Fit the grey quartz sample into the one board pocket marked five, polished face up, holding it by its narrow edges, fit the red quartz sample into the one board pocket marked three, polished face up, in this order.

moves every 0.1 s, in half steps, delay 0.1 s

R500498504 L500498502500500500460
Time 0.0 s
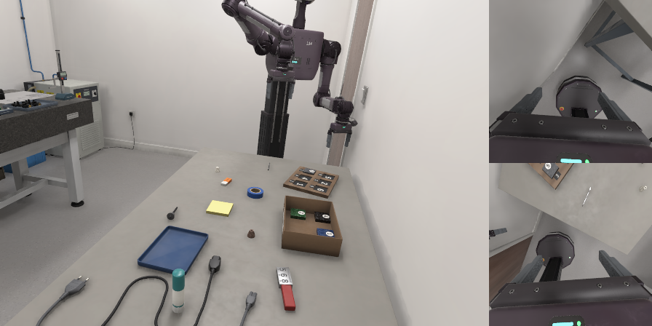C521 R546557628500600500406500465110e482455651 L637620651500600500406500465110e627571741

L498494502500496500460
L492486501500490500460
L484474499500482500461
L478464500500474500500
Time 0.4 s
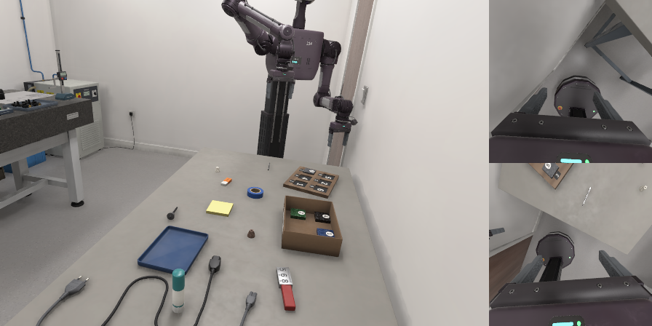C521 R546557628500600500406500465110e482456651 L635617651500600500409500458076e628571741

L472456500500470500500
L472454500500468500500
L472456498500468500500
R502498502 L472456498500468500500
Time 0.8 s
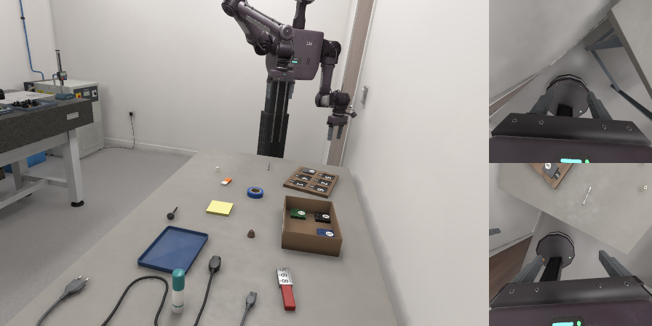C521 R546557628500600500406500465110e482456651 L628607650500600500422500438066e631570739

L472454498500468500500
L472454498500468500500
L478462500500474502500
L484474501500480502500
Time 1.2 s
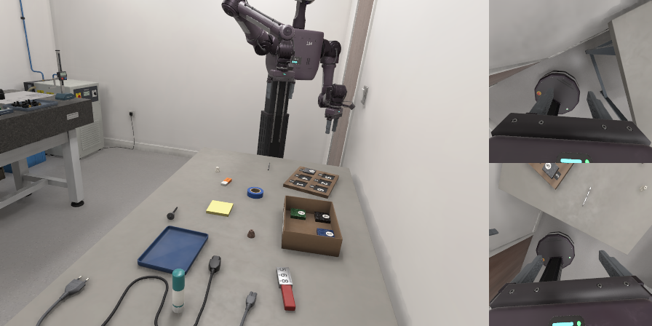C521 R546557628500600500406500465110e482455651 L623598649500600500438500421066e634570735

L490486503500488500500
L498494502
hold
L500498502
hold
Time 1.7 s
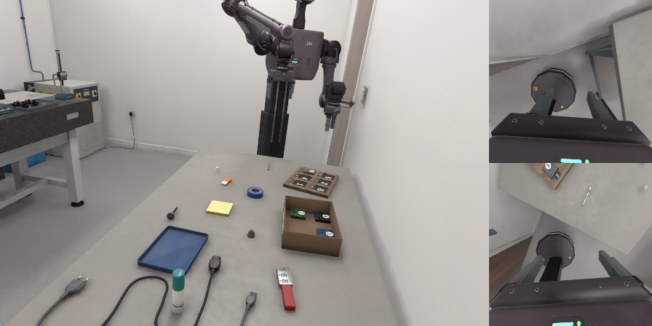C521 R546557628500600500406500465110e482455651 L621596649500600500442500418066e634570734

hold
hold
L502498504
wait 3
B500499500
B499495500
B497489501
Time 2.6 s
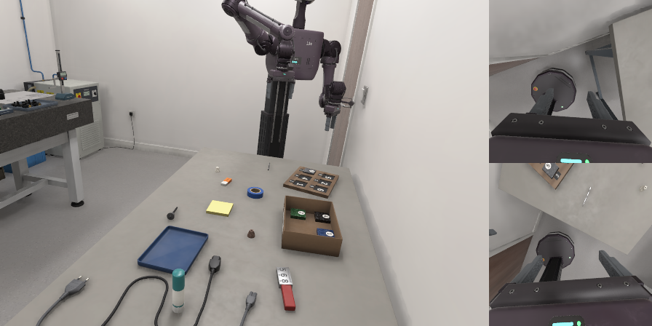C521 R546557628500600500406500465110e482455651 L621596649500600500442500418066e633570734

B496483501
B495478501
B495473501
B494468502
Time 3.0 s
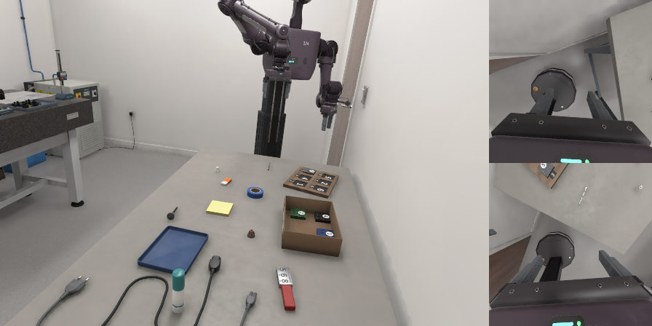C521 R538557627500600500406500465110e473455649 L613596649500600500443500418066e624570733

B492463502
B491459502
B490456502
B490452502
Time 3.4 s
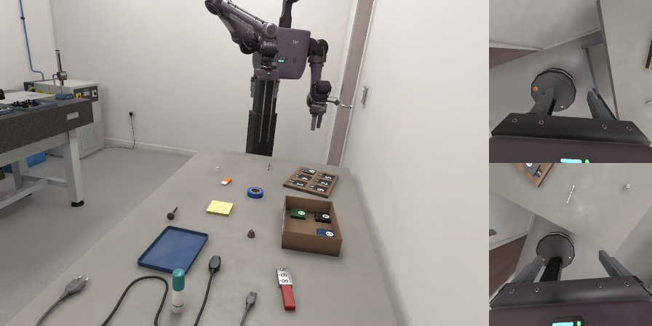C521 R522557624500600500407500464110e455455646 L597596646500600500443500418066e606570730

B489448503
B488445503
B488443503
B488441503
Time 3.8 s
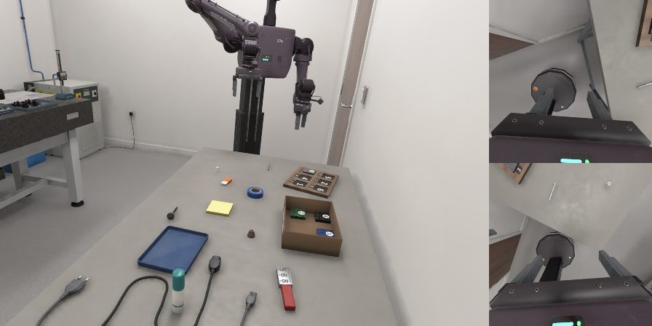C521 R496557620500600500407500463110e432455641 L571596642500600500444500417066e582570727

B487439503
B487438503
B487438503
B487438503
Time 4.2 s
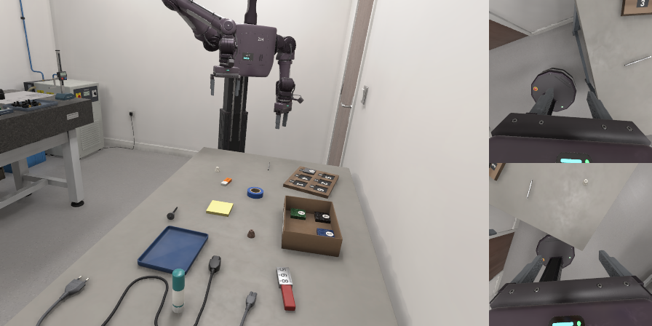C521 R473557616500600500407500463110e405455636 L547596639500600500445500417066e555570723

B486438503
B487438503
B487439503
B488442503
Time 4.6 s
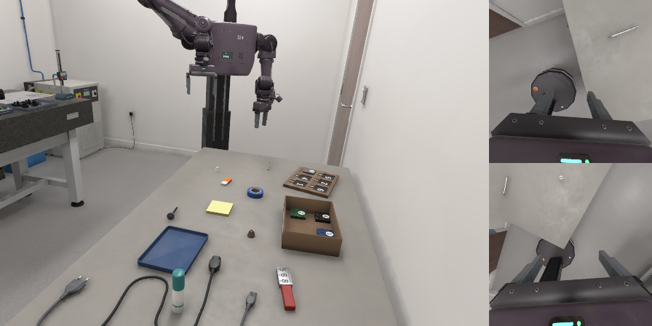C521 R446557611500600500408500462110e379455630 L520596634500600500445500416066e527570719

B488444503
B488446503
B489449502
B490453502
